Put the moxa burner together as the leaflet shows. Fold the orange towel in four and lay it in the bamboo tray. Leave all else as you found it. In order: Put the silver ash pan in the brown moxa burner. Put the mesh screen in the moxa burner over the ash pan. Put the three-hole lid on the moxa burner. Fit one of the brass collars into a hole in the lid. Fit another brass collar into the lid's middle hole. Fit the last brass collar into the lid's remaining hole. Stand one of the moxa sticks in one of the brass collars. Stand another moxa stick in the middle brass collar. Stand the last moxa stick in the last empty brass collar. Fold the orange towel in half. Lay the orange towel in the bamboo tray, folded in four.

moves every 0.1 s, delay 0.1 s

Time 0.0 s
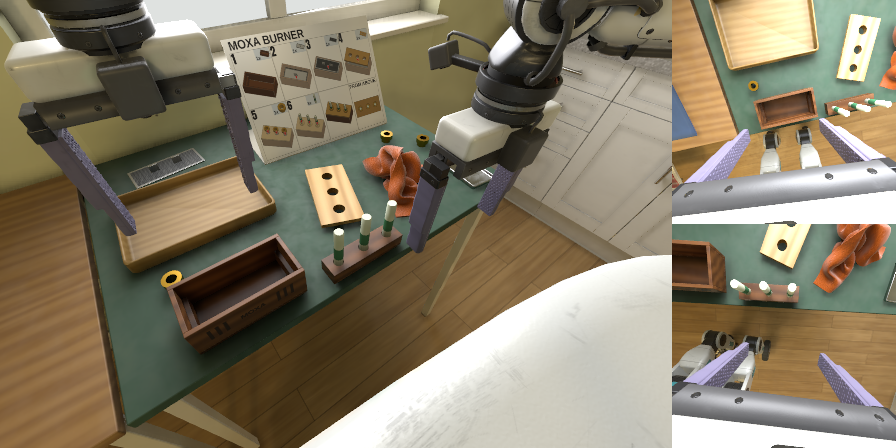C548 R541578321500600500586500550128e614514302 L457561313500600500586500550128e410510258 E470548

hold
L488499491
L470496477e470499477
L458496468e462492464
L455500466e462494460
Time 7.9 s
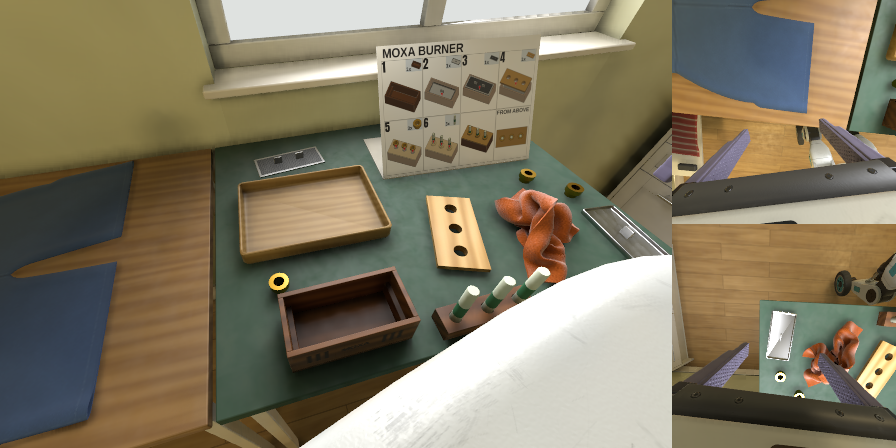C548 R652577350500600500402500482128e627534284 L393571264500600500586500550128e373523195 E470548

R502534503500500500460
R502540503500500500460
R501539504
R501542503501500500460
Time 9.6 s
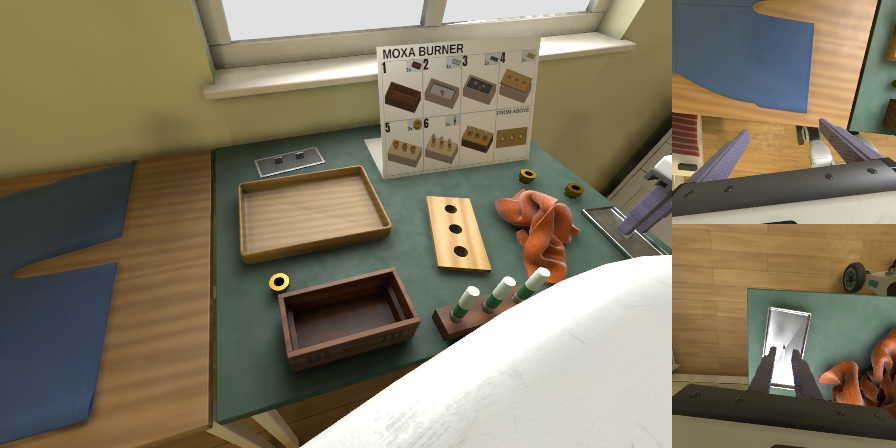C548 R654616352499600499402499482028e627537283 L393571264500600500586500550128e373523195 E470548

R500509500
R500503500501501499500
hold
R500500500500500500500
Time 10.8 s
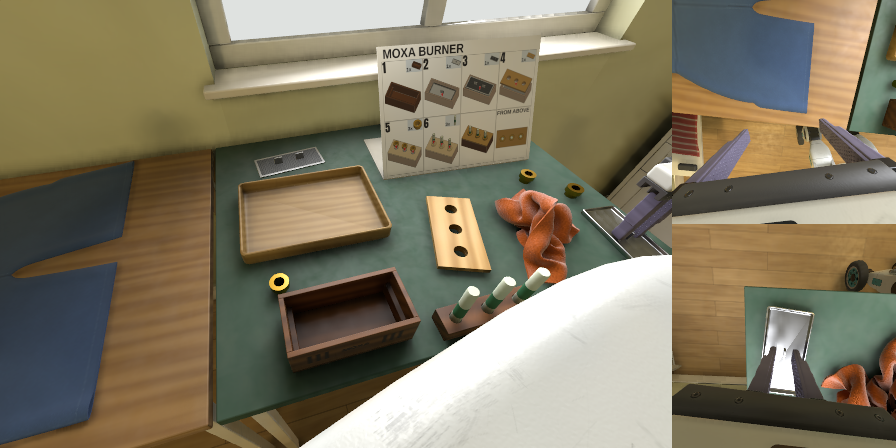C548 R654619352500600500402500483028e627537284 L393571264500600500586500550128e373523195 E470548

hold
hold
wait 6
R500499500
R500497500
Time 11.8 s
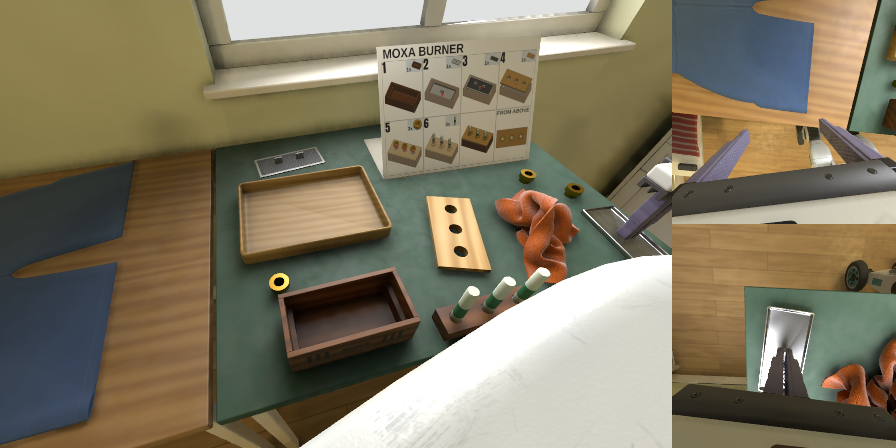C548 R654619352500600500401500483003e627537284 L393571264500600500586500550128e373523195 E470548

R500493500
R500489500
R497482500500498500500
R492472499500493500500
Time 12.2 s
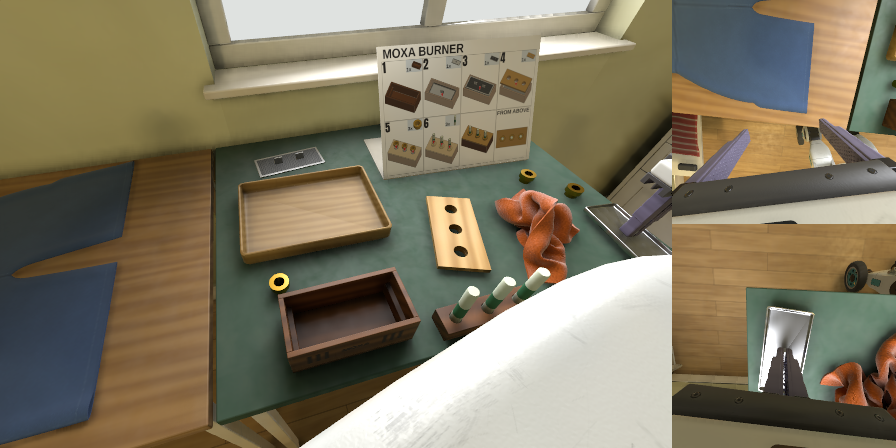C548 R654616352500600500401500483003e627537283 L393571264500600500586500550128e373523195 E470548

R488465498500490500500
R488463498500490500500e502502493
R488463498499490500500
R488464498499490501500
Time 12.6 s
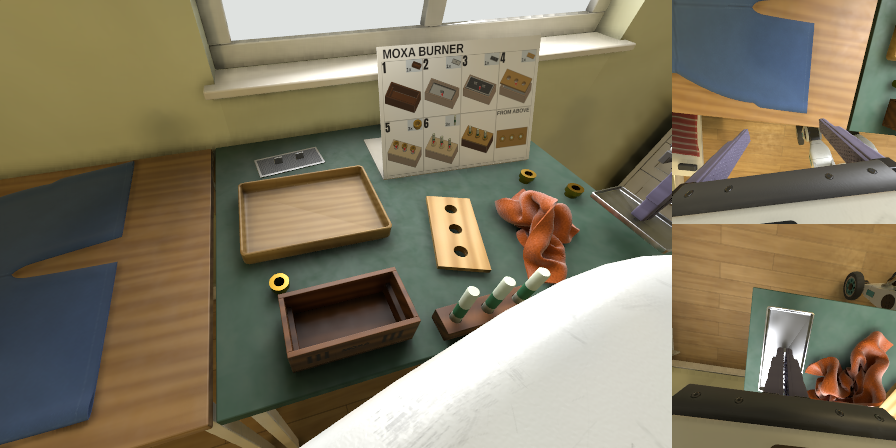C548 R650602352501600501404501470003e629537279 L393571264500600500586500550128e373523195 E470548

R479471497500489501500
R463482494500487500500
R452490492499487500500
R449493490499487501500e502502491
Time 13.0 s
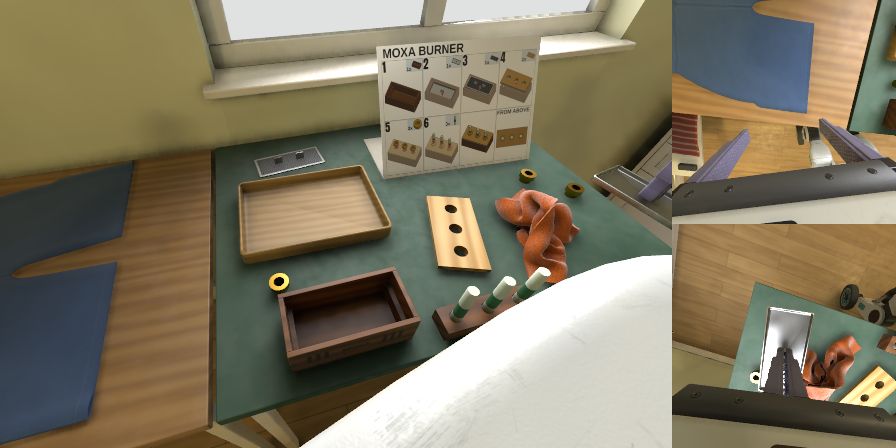C548 R639590350501600501411501454003e629536277 L393571264500600500586500550128e373523195 E470548

R449494490500487501500e501505494
R449494489500487501500e501499497
R448495489499486501500e501493500
R448496488499486501500e499495504
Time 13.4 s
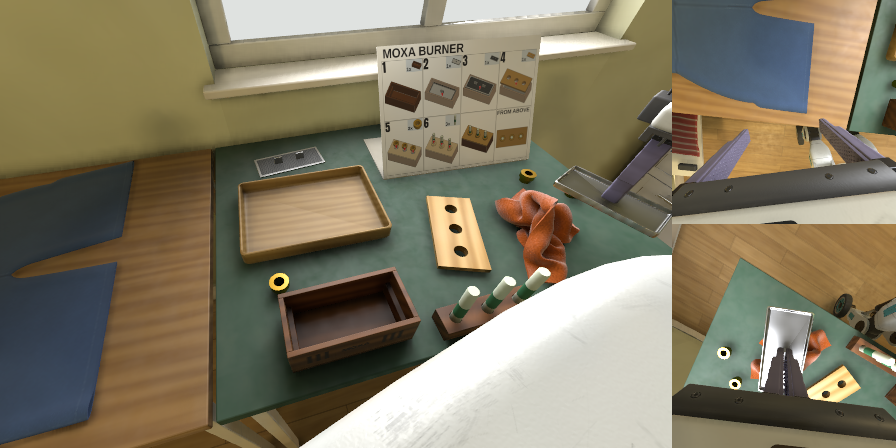C548 R617586346501600501422501437003e630536273 L393571264500600500586500550128e373523195 E470548

R448497488499486501500e499499507
R449497487500486502500e497500510
R449497486499487502500e497500513
R449496486499487501500e496499517
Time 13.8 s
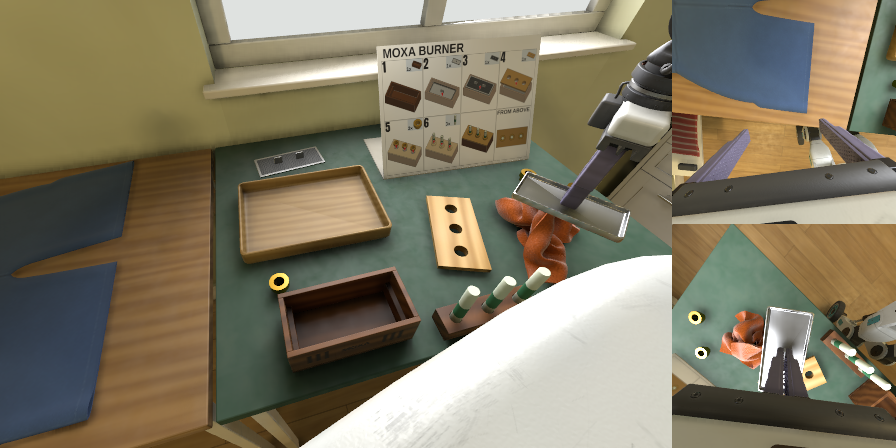C548 R598585341501600500435501424003e630535276 L393571264500600500586500550128e373523195 E470548

R450497485500487501500e494499521
R450497484500486501500
R450497483499486501500
R451499483499486501500
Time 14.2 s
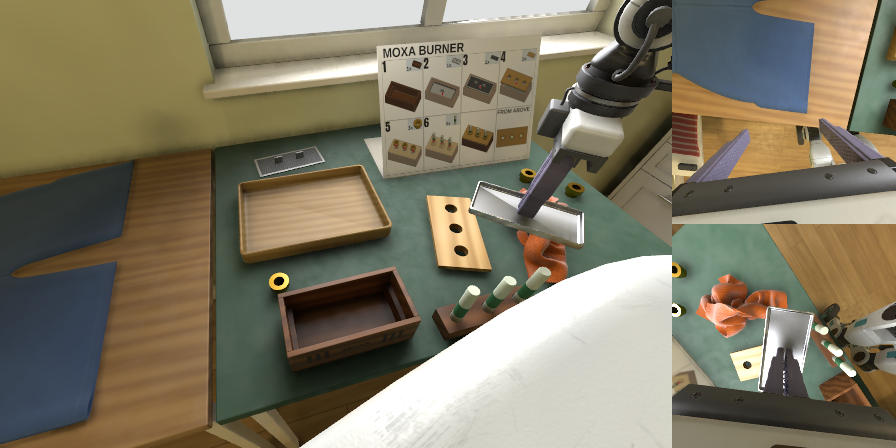C548 R573583333500600501455501411003e627534284 L393571264500600500586500550128e373523195 E470548

R451500482500486501500
R451500481500487501500
R451500480499487500500
R452501480499487500500e469494539
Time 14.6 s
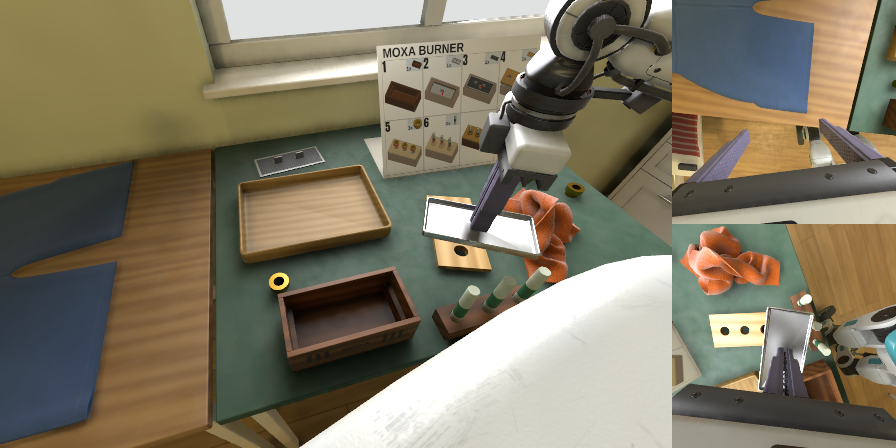C548 R551583325500600501475501403003e619533299 L393571264500600500586500550128e373523195 E470548

R453502480500486501500e467491536
R454501480500486501500
R455506479499487501500
R457516480499487501500
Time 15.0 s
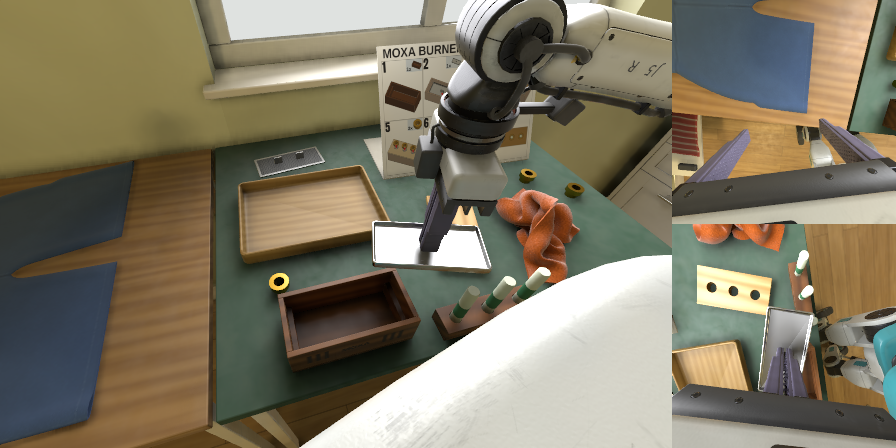C548 R530583316501600501496501400003e604530317 L393571264500600500586500550128e373523195 E470548

R459524480500486501500
R462528480500486501500
R466527482500488501500
R471523486500490501500e464508512
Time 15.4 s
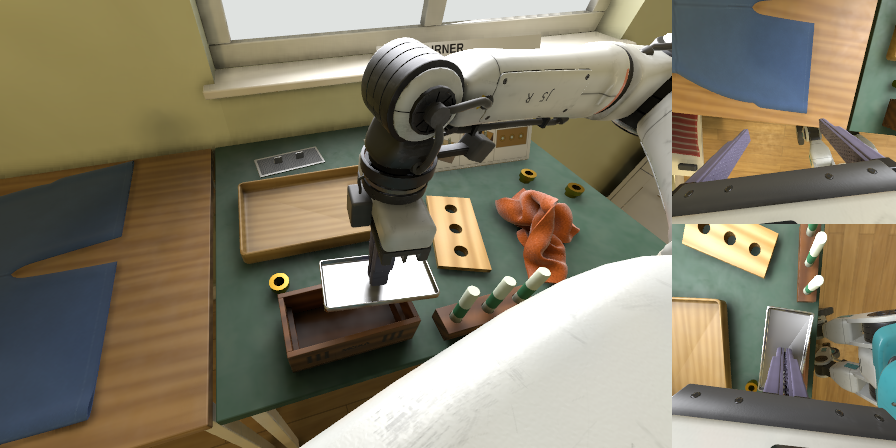C548 R512593307501600500517500401003e583532329 L393571264500600500586500550128e373523195 E470548

R480516490500493501500
R491507496
hold
hold
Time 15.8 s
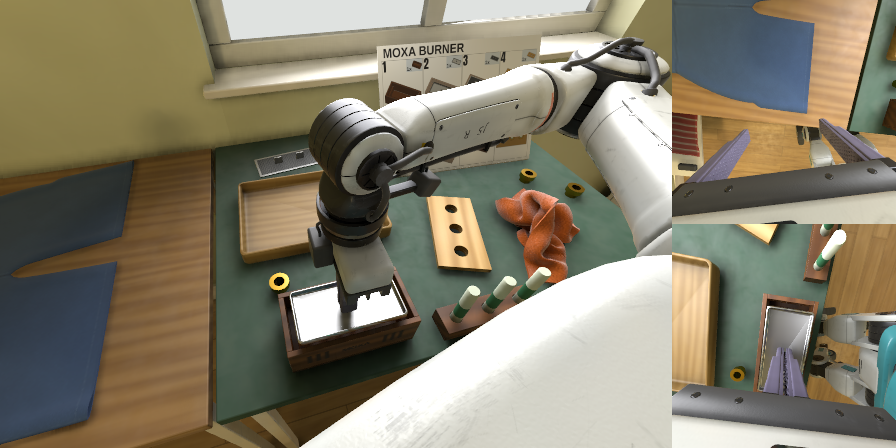C548 R503600302500600500527500404003e572535333 L393571264500600500586500550128e373523195 E470548

hold
R501501500
R502503501
R501507501
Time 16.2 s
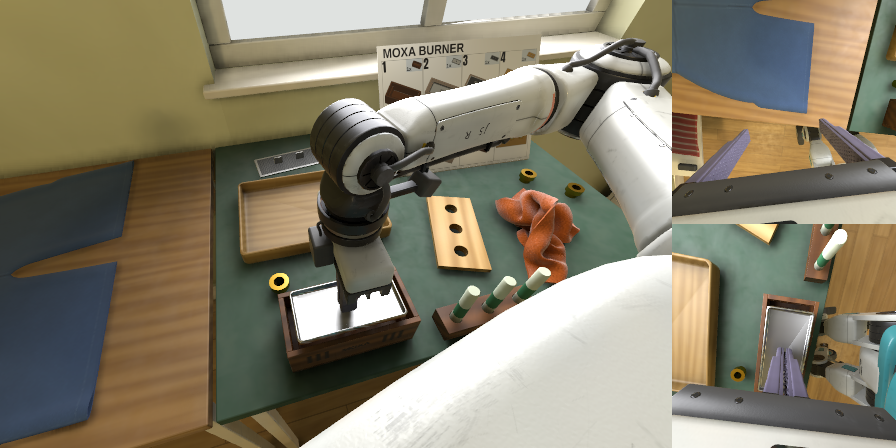C548 R503600303500600500527500404003e572535332 L393571264500600500586500550128e373523195 E470548

R500512500
R500520500
R500526500
R500527500
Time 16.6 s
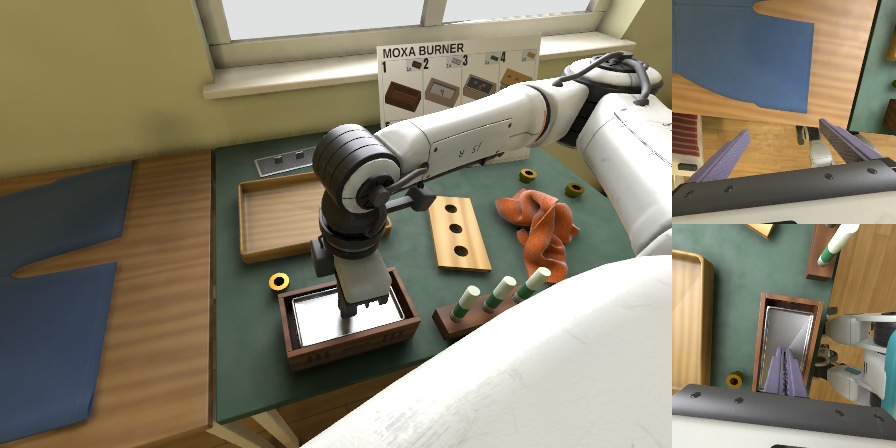C548 R504607303500600500527500404003e573538332 L393571264500600500586500550128e373523195 E470548

R500524500
R500518500
R500511500
R500505500
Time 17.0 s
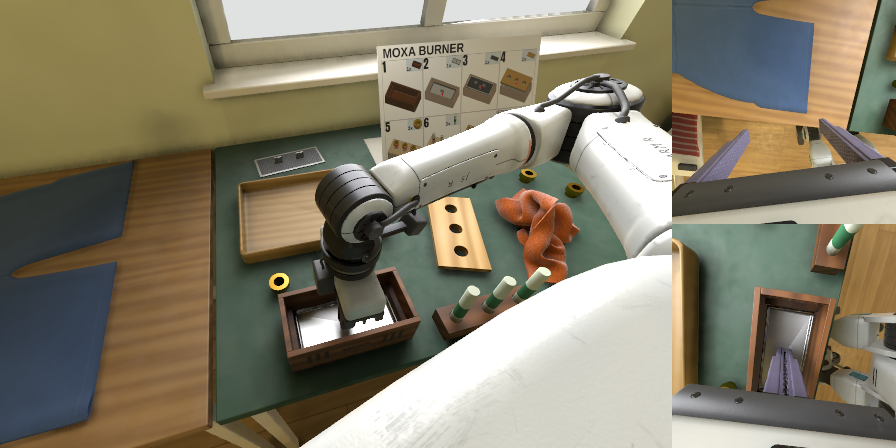C548 R504617303500600500527500404003e573543332 L393571264500600500586500550128e373523195 E470548

hold
hold
R500501500500500500525
hold
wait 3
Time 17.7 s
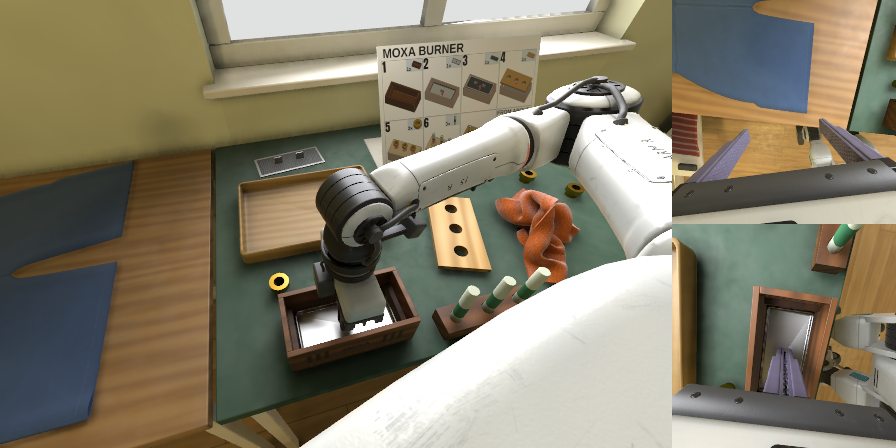C548 R504618303500600500527500404003e573544332 L393571264500600500586500550128e373523195 E470548

hold
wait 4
R500499500
R500497500
R500488500
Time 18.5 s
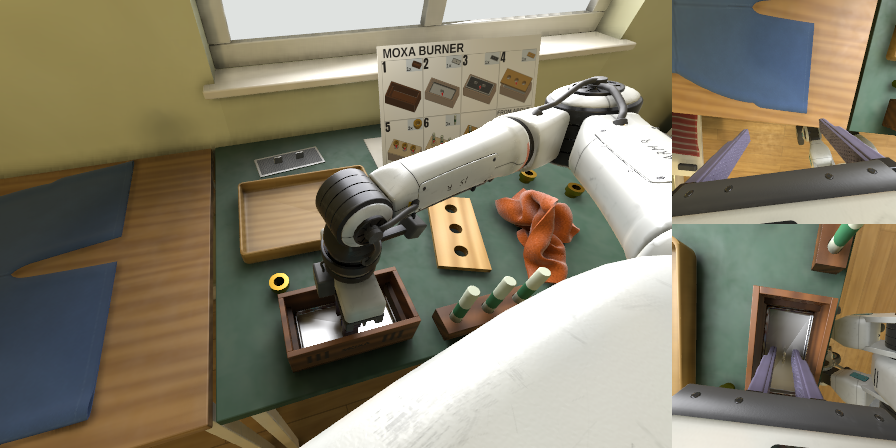C548 R504617303500600500527500404028e573544332 L393571264500600500586500550128e373523195 E470548

R501474500
R500465500e501479502
R500463500
R500463500
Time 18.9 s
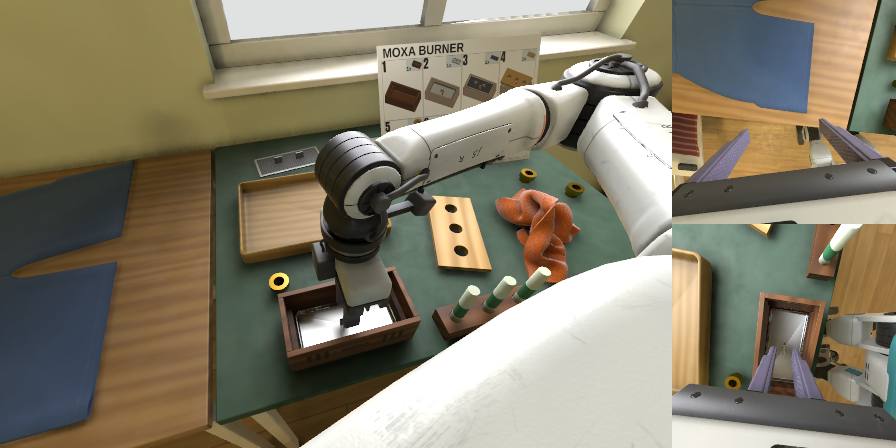C548 R504605303499600500527501404028e573538332 L393571264500600500586500550128e373523195 E470548

R500463500
R500472500
R500487500
hold
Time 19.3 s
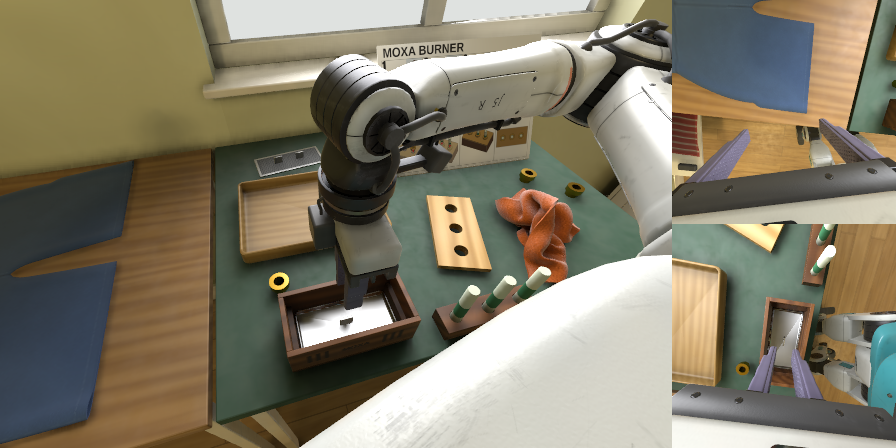C548 R504592303499600500527500404028e573531332 L393570264500600500586500550128e373523195 E470548

hold
hold
B500500502
B500500508
B499500517
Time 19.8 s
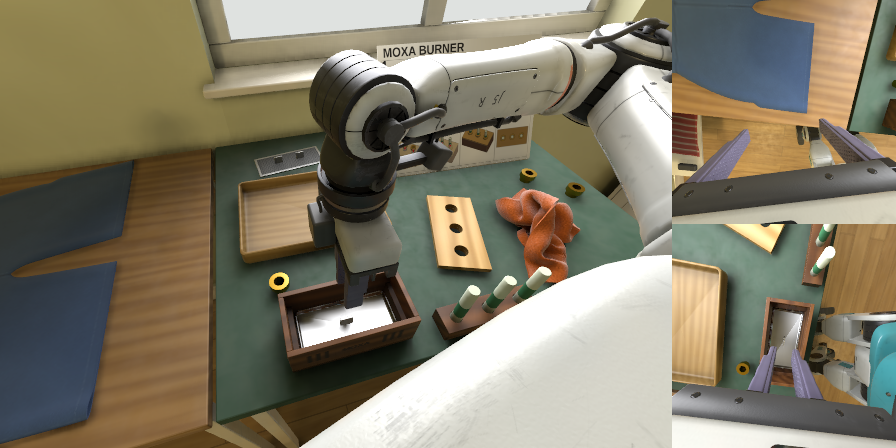C548 R504592303500600500527500404028e573531332 L393570264500600500586500550128e373523195 E470548

B499500527
R499500500 L500500499 B499500536
R499500500 B500500545
L499500499 B500500552
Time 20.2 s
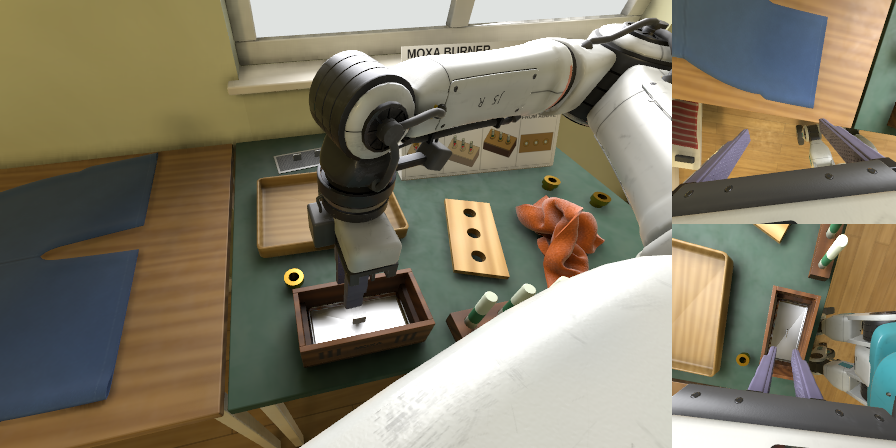C548 R504592303500600500527500404028e572531332 L393570264500600500586500550128e373523195 E470548

B499500559
B499500565
R500500500500499500500 B499500570
R499500500 B499500573
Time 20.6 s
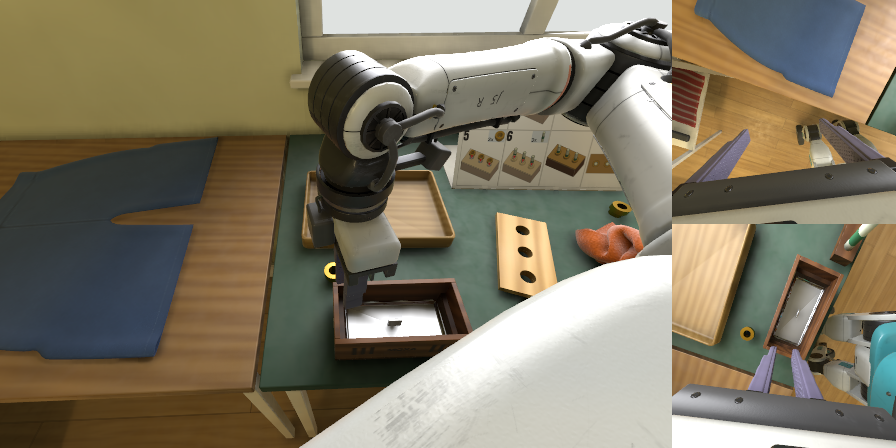C548 R504592303500600500527500404028e572531332 L393570264500600500586500550128e373523194 E470548

B499500576
L500500499 B499500579
B499500580
B499500580
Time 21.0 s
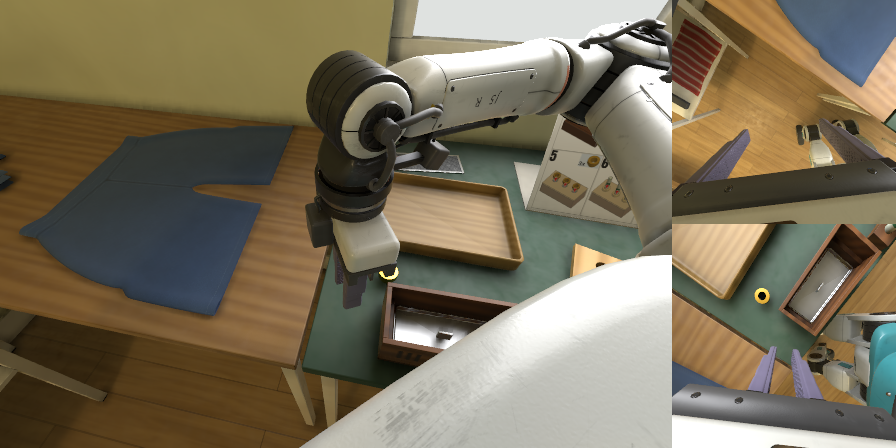C548 R503592303500600500528500404028e572531332 L393570264500600500586500550128e373523194 E470548

B499500579
B499500576
B499500572
B499500568
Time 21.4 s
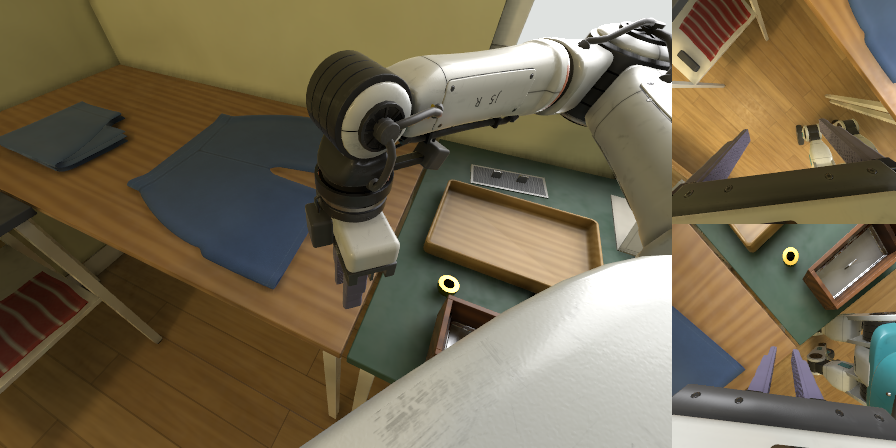C548 R503592303500600500528500404028e572531332 L393570264500600500586500550128e373523194 E470548

B499500563
B499500556
B499500549
R501500500 L501500501 B499500541
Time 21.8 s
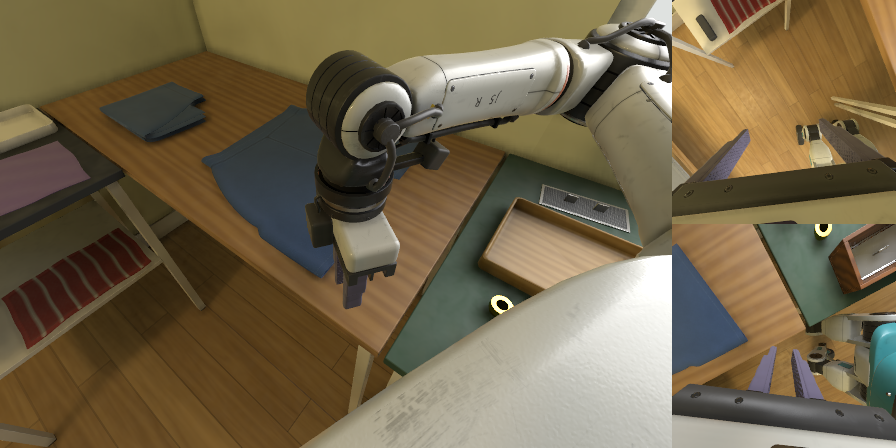C548 R503592303500600500528500404028e572531333 L393570264500600500586500550128e373523194 E470548

B500500533
B500500524
L500500501 B500500515
R501500500500501500500
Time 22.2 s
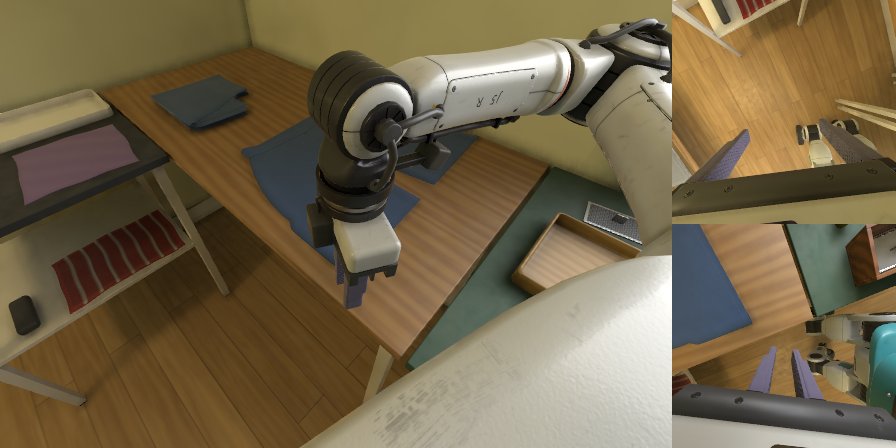C548 R504592303500600500528500404028e572531332 L393570264500600500586500550128e373523194 E470548

hold
hold
hold
L500500500
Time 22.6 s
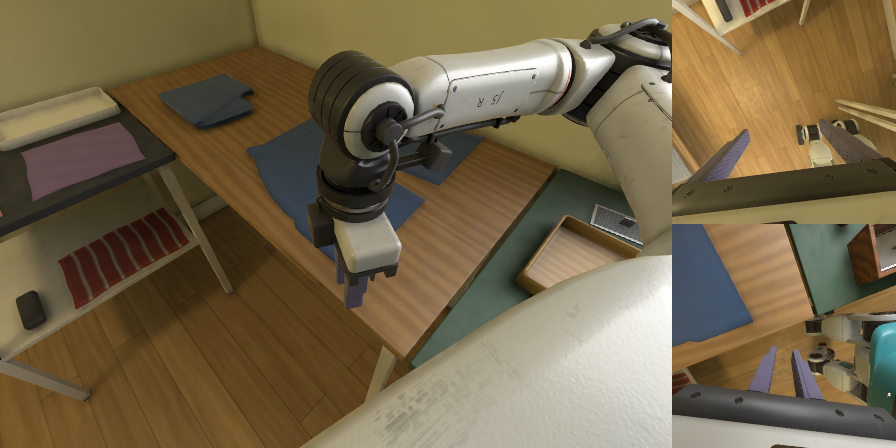C548 R504592303500600500527500404028e572531332 L393570264500600500586500550128e373523195 E470548

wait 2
R520499511500504500500
R541499521500507500500
R550500524500508500500
R549501524500508500500
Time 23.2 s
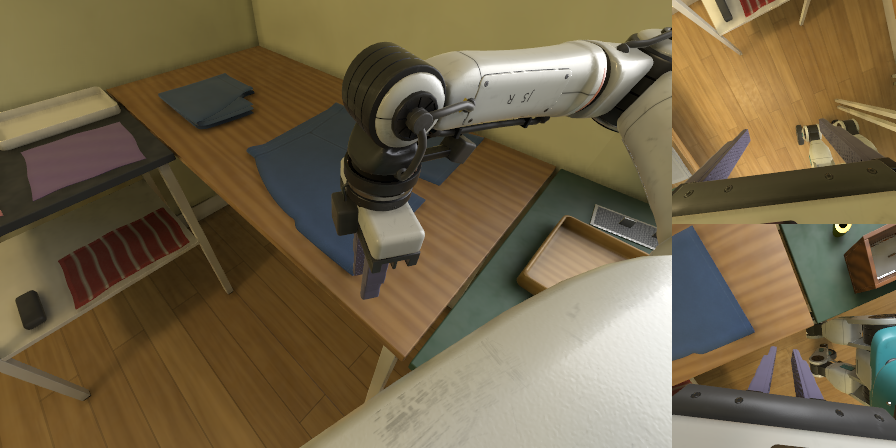C548 R513591307500600500522500402028e585532328 L393571264500600500586500550128e373523195 E470548

R548502523500508500500
R549503522500508499500
R550504522500508499500
R550504521500509499500
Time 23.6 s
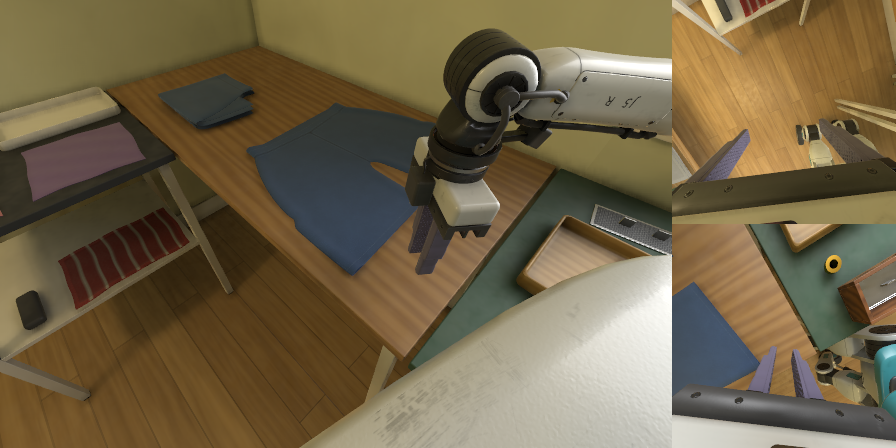C548 R534592318499600500509500400028e609533312 L393570264500600500586500550128e373523195 E470548

R550505520501509499500
R550505520501508499500
R550505519500508499500e520502463
R550506518500508500500e516502466
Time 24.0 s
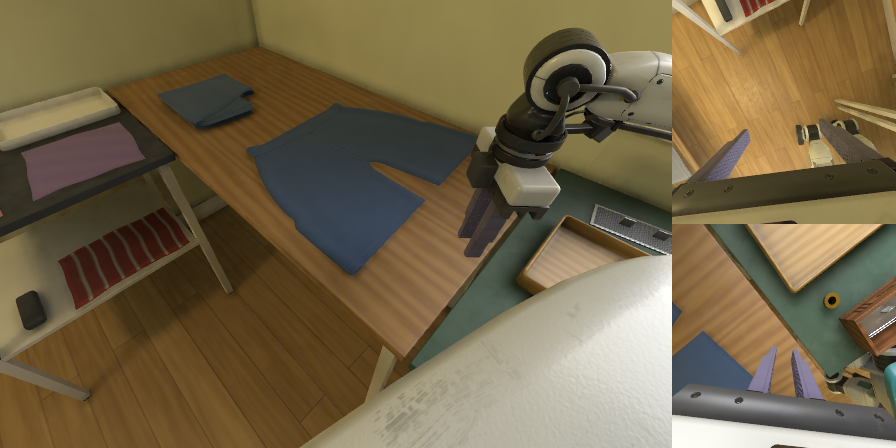C548 R556594327500600500496500400028e623533293 L393570264500600500586500550128e373523195 E470548

R550506517500508500500e512501469
R551506516501509499500e509500473
R551506515501509499500
R551506515500508499500
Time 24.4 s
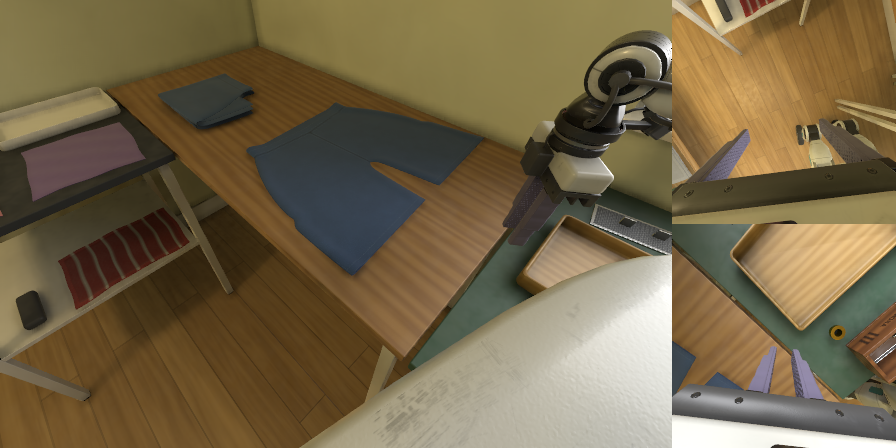C548 R579597334499600500484499401028e629534278 L393570264500600500586500550128e373523195 E470548

R552506514500508499500
R552506513501508499500e503501488
R552506512501508499500e502503491
R552507511500508499500e501501495
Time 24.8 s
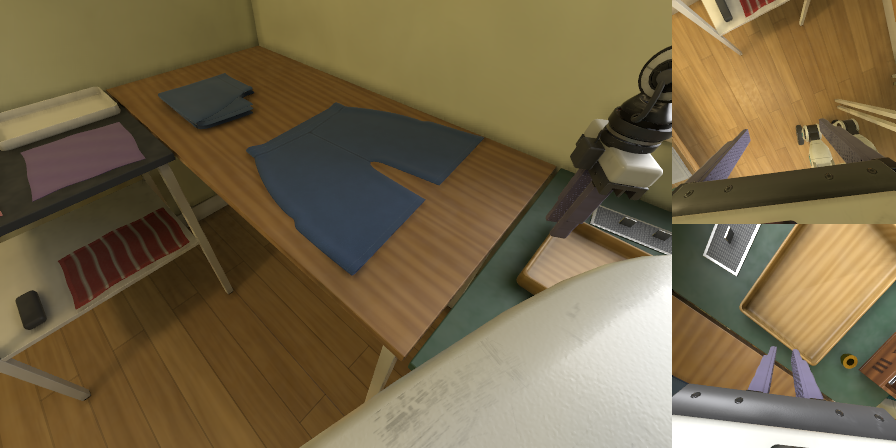C548 R602599340500600500471500404028e631534271 L393570264500600500586500550128e373523195 E470548

R553507511500509499500e500500499
R553507510501509499500
R552507509501508499500
R552508508500508499500
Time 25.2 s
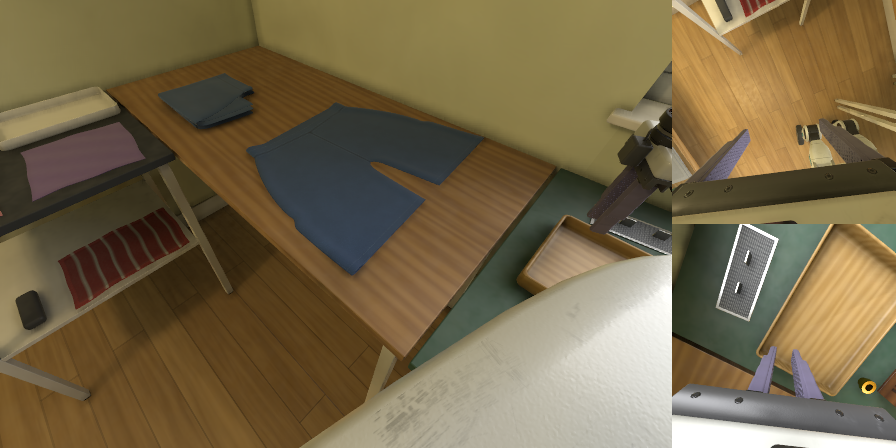C548 R625602345499600500459500409028e631534270 L393570264500600500586500550128e373523195 E470548

R552509508500508499500
R552509508500508499500e497504517
R552511507501508499500
R550514506501508499500
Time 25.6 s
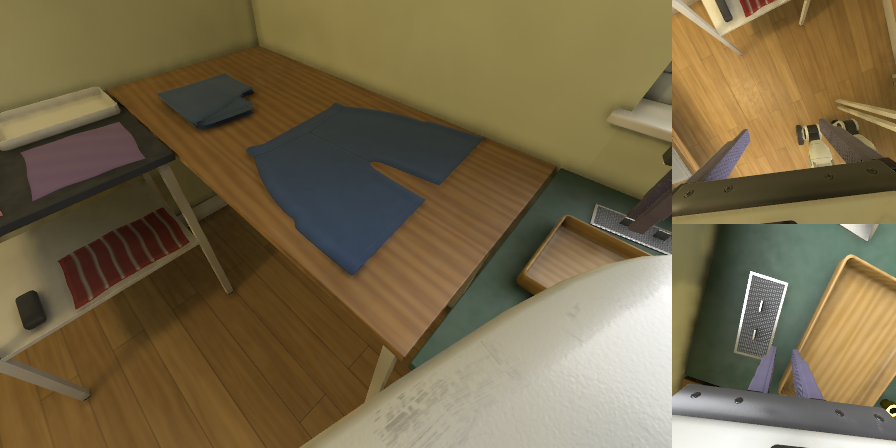C548 R649606348499600499448499415028e629534276 L393570264500600500586500550128e373523195 E470548

R544513504500507499500
R535510504500506499500
R520505504
hold
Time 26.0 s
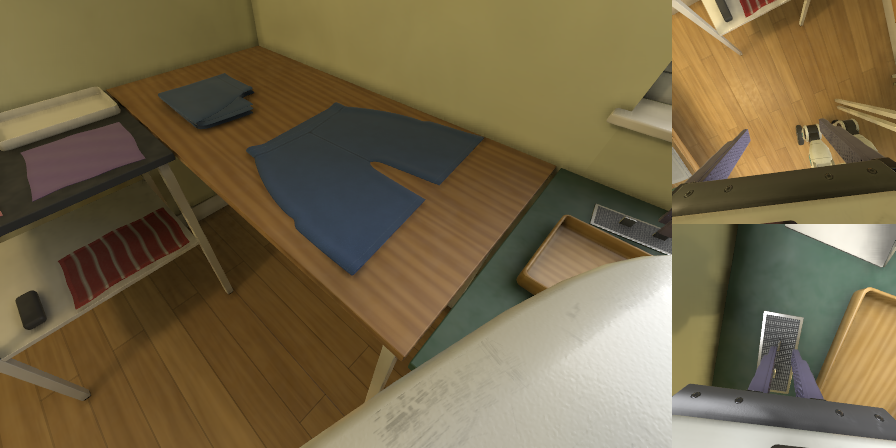C548 R668611350499600499439499421028e625535290 L393570264500600500586500550128e373523195 E470548

hold
hold
hold
R500500500
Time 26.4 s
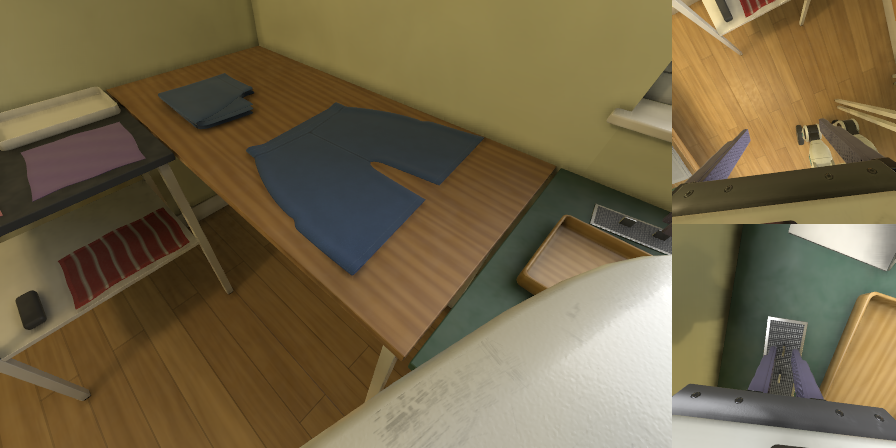C548 R670612350500600500439500421028e624535292 L393570264500600500586500550128e373523195 E470548

R501507500
R501520500
R501521501500501500500
R501510500
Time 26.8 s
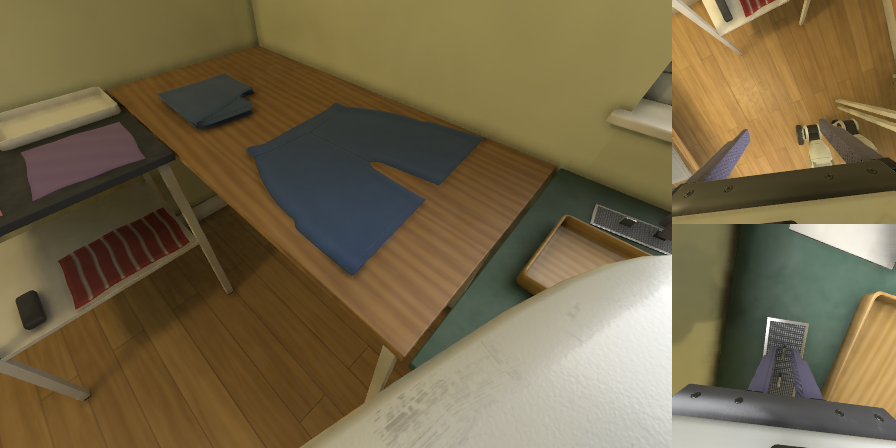C548 R670616350500600500439500421028e623536293 L393570264500600500586500550128e373523195 E470548

R500502500
hold
hold
R500500500500500500472
hold
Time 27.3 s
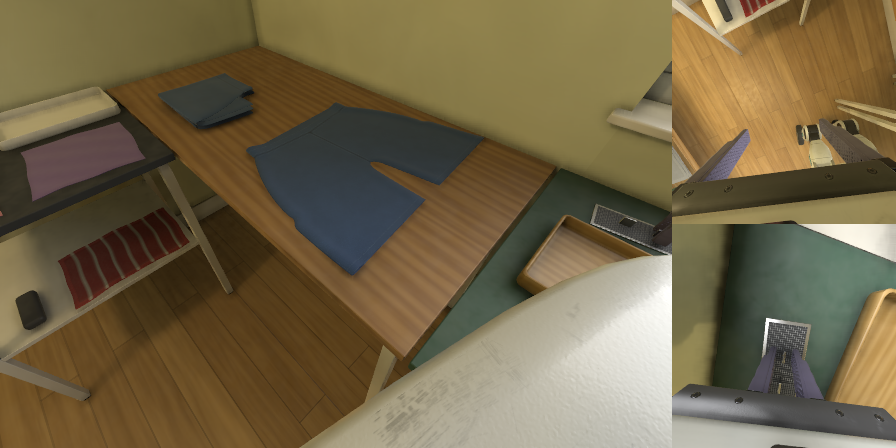C548 R670619350500600500438500422028e622536294 L393570264500600500586500550128e373523195 E470548

hold
hold
hold
hold
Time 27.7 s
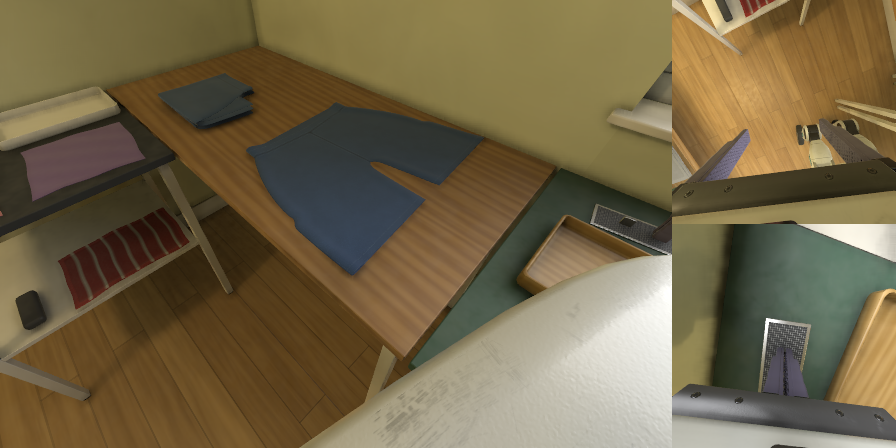C548 R670619350500600500438500422003e622536294 L393570264500600500586500550128e373523195 E470548

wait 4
R500499500
R500497500
R500493500
R500489500
R490485500500499500500
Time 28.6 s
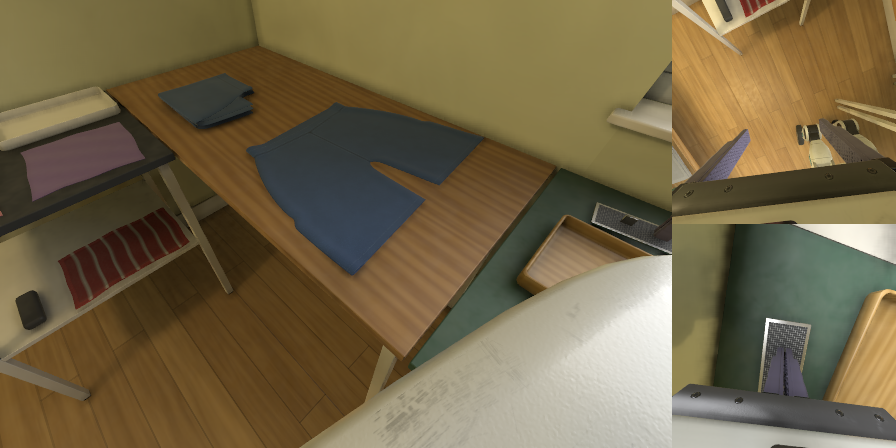C548 R670617350500600500438500422003e623536294 L393570264500600500586500550128e373523195 E470548

R476479500500498500500
R466474501500498500500e513497470
R458477501500497501500e509499474
R450483501500496501500e507500480
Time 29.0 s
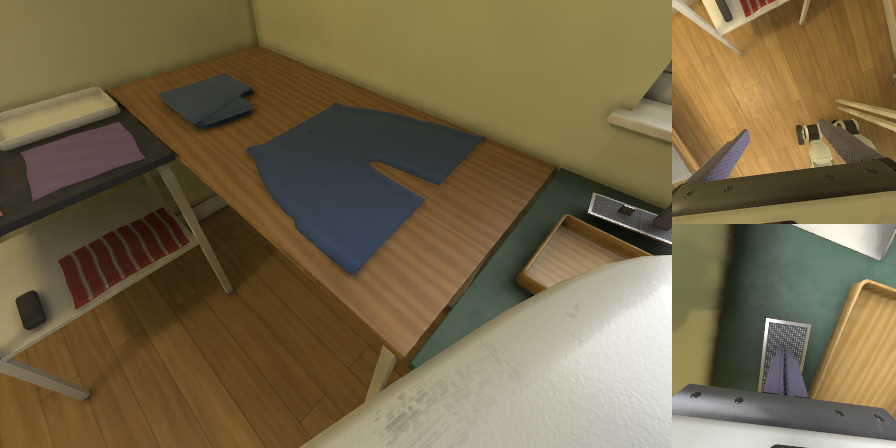C548 R661608351501600500440500420003e627534284 L393570264500600500586500550128e373523195 E470548

R447488501499496501500e504500485
R445492501499497501500
R444494502500497501500
R445495501500497501500
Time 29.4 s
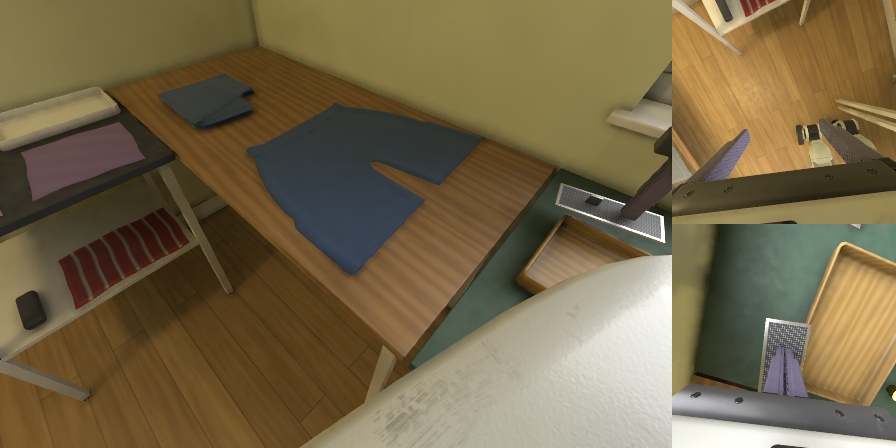C548 R639602351501600500444501417003e629534276 L393570264500600500586500550128e373523195 E470548

R445496501499497502500
R444497501499496502500e498502510
R444496502500496501500e497502513
R445496502500497501500e495501516
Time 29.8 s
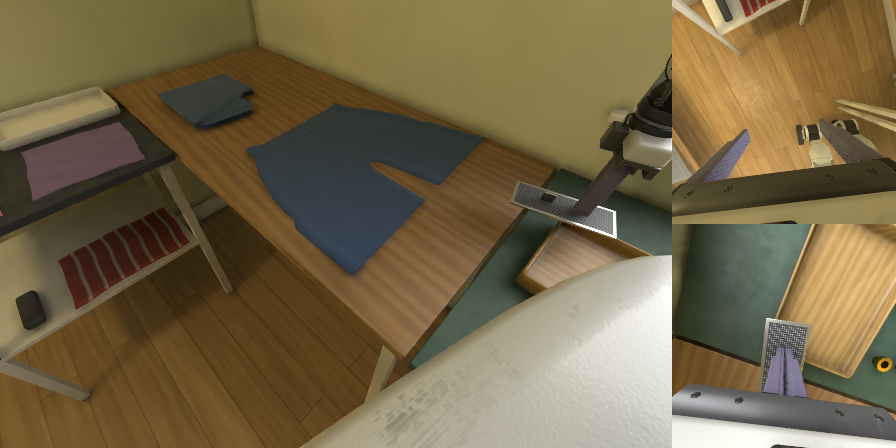C548 R615600351501600500448500415003e629534278 L393570264500600500586500550128e373523195 E470548

R446496501499497501500e493501520
R446496501499497501500
R445496502500496501500
R446497501500496501500
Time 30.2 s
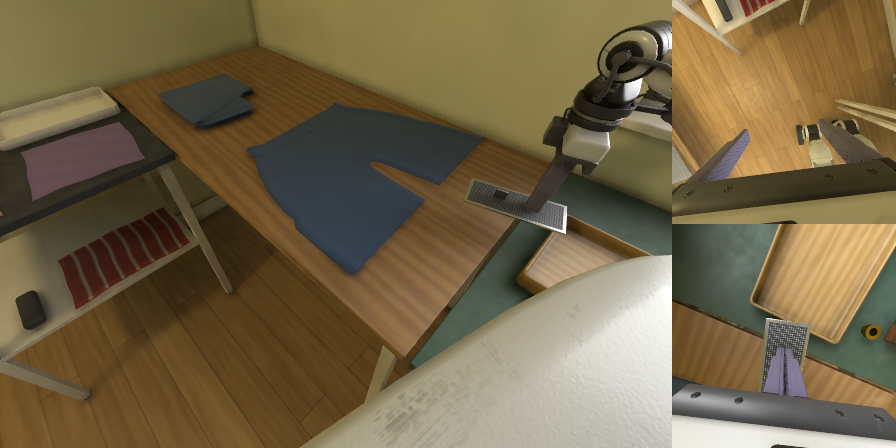C548 R591598352500600500452500412003e626534286 L393570264500600500586500550128e373523195 E470548

R446497501500497500500
R446496502500497500500
R446496501500497501500
R446497501500497501500
